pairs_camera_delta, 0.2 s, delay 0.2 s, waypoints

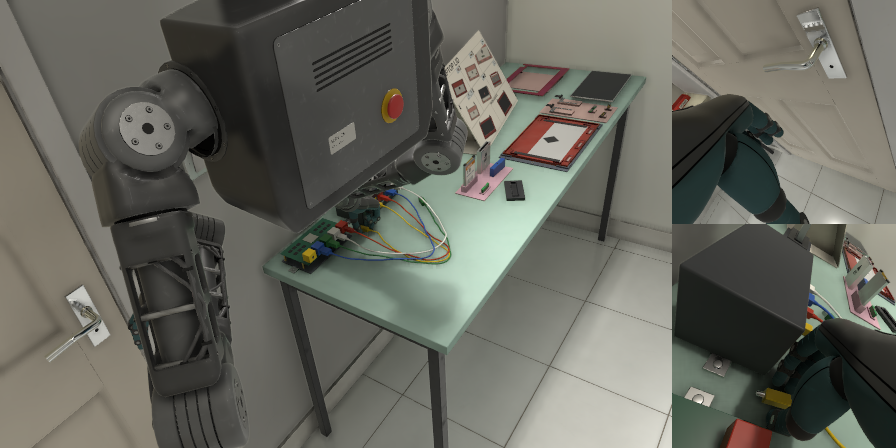R 82 8 1590, 10 78 61, 71 -49 51, 24, tips 15 27 124, 24 67 125, 6 66 126, -10 40 66. L -309 194 1042, 15 80 58, 96 -25 10, 96, tips 15 12 123, 21 -106 124, 4 -106 125, -13 -107 122. Base. Camera 949, -14 -81 -58

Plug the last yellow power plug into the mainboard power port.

R: position x=+0 y=+0 z=+1 rotation rx=+0.0 ry=-0.1 rz=+0.0 grip=-11 thumb thumb_x=+0 thumb_y=+4 thumb_z=+0 index index_x=+0 index_y=-7 index_z=+0 middle middle_x=+0 middle_y=-7 middle_z=+0 ring ring_x=+0 ring_y=+0 ring_z=+0 | L: position x=+0 y=+0 z=+0 rotation rx=-0.2 ry=+0.2 rz=+0.2 | base forward=+0 left=+0 turn_left=+0.0
